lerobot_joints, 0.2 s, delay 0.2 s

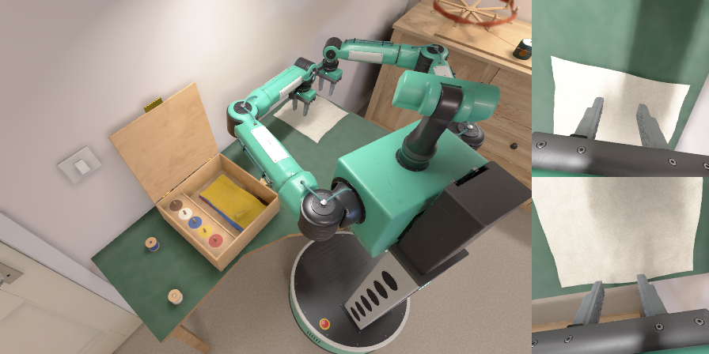R joints 92 38 -96 81 93 -86 -67, 686 -241 89, -1 0 -100, 94 34 -1, 45. L joints 92 6 -95 75 -87 86 -1, 628 -63 94, 0 1 -100, 94 34 0, 45. Torso joints 537. Base. Camera -190 538 1019, 51 -26 -82, -48 -88 -2
{"right_j1.pos": 92.0, "right_j2.pos": 37.5, "right_j3.pos": -95.7, "right_j4.pos": 80.8, "right_j5.pos": 92.6, "right_j6.pos": -86.0, "right_j7.pos": -67.0, "right_grip.pos": 41, "left_j1.pos": 92.4, "left_j2.pos": 6.1, "left_j3.pos": -95.2, "left_j4.pos": 75.0, "left_j5.pos": -86.9, "left_j6.pos": 85.9, "left_j7.pos": -1.2, "left_grip.pos": 41, "t1.pos": 537.0, "forward.pos": 0.0, "left.pos": 0.0, "turn_left.pos": 0.0}

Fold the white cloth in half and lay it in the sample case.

{"right_j1.pos": 90.0, "right_j2.pos": 37.3, "right_j3.pos": -95.9, "right_j4.pos": 80.0, "right_j5.pos": 91.3, "right_j6.pos": -84.3, "right_j7.pos": -67.4, "right_grip.pos": 41, "left_j1.pos": 90.7, "left_j2.pos": 6.0, "left_j3.pos": -96.2, "left_j4.pos": 74.5, "left_j5.pos": -88.1, "left_j6.pos": 84.4, "left_j7.pos": -1.4, "left_grip.pos": 41, "t1.pos": 536.9, "forward.pos": 0.0, "left.pos": 0.0, "turn_left.pos": 0.0}
